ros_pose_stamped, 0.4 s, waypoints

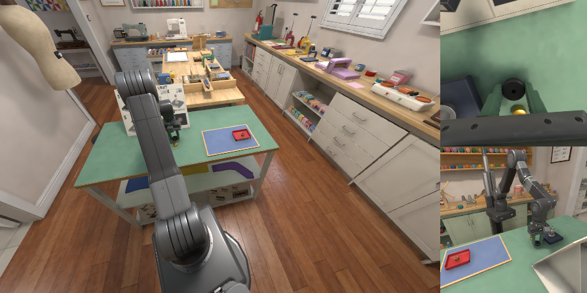R 677 -115 23, 0 0 -100, -38 -93 0, 37. Base. Camera -96 -39 675, 61 -33 -72, -47 -88 0
pose: {position: {x: 0.6766, y: -0.1148, z: 0.0231}, orientation: {x: 0.981, y: -0.193, z: -0.001, w: 0.000}}
gripper: {position: 0.0372}
base: {forward: 0.0000, left: 0.0000, turn_left: 0.000}

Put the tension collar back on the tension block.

pose: {position: {x: 0.6791, y: -0.1004, z: 0.1229}, orientation: {x: 0.982, y: -0.189, z: 0.000, w: 0.000}}
gripper: {position: 0.0329}
base: {forward: -0.0002, left: 0.0001, turn_left: 0.000}
